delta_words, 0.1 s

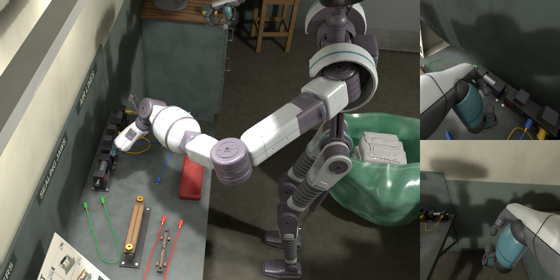R 89 1132 1991, -17 90 -41, -92 0 39, 11, tips 24 36 134, 26 81 135, 9 54 93. L -280 1335 1362, -21 88 43, 57 -25 78, 11, tips 24 -36 133, 26 -81 135, 9 -54 92. Base. Camera 1464, 4 68 73, 100 -5 0

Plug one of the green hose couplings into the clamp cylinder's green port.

R down 1 tipaway 0 open 1t500500500i500500501m500500499 L left 9 down 7 near 53 tipnear 2 cw 6 tipleft 2 open 1t500500500i500500500m500500500 B500500500
